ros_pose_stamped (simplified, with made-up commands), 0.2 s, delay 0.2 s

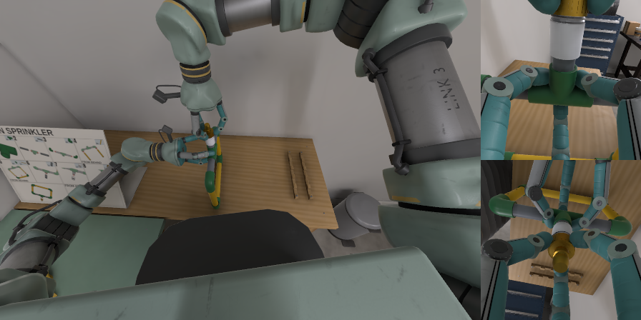R 448 43 289, -3 1 -100, 90 -43 -3, 23, tips 0 -19 146, 17 9 146, -17 10 146. L 449 46 202, -7 -100 -3, -83 4 56, 29, tips 0 23 146, 20 -8 146, -20 -12 145. Base. Head -7 53. Camera 100 -7 603, 60 -7 -80, -12 -99 0
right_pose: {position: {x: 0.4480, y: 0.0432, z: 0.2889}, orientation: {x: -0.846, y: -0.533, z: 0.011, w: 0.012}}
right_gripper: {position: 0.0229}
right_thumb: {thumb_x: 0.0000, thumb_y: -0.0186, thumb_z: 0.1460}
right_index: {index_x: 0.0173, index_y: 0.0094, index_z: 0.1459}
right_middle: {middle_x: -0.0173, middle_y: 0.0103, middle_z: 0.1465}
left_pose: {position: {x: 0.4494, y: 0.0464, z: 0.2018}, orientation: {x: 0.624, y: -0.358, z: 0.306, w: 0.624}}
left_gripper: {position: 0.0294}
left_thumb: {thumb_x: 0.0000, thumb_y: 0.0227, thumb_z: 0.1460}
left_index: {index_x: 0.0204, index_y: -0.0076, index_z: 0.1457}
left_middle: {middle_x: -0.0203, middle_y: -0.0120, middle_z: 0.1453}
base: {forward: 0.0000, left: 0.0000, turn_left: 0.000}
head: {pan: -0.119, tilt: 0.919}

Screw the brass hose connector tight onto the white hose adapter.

right_pose: {position: {x: 0.4477, y: 0.0428, z: 0.2895}, orientation: {x: -0.998, y: -0.065, z: 0.017, w: 0.007}}
right_gripper: {position: 0.0081}
right_thumb: {thumb_x: 0.0000, thumb_y: -0.0061, thumb_z: 0.1400}
right_index: {index_x: 0.0004, index_y: 0.0015, index_z: 0.1371}
right_middle: {middle_x: 0.0007, middle_y: -0.0002, middle_z: 0.1363}
left_pose: {position: {x: 0.4495, y: 0.0462, z: 0.2013}, orientation: {x: 0.625, y: -0.358, z: 0.305, w: 0.624}}
left_gripper: {position: 0.0145}
left_thumb: {thumb_x: -0.0010, thumb_y: -0.0112, thumb_z: 0.1251}
left_index: {index_x: -0.0207, index_y: 0.0114, index_z: 0.1126}
left_middle: {middle_x: 0.0188, middle_y: 0.0130, middle_z: 0.1103}
head: {pan: -0.121, tilt: 0.919}
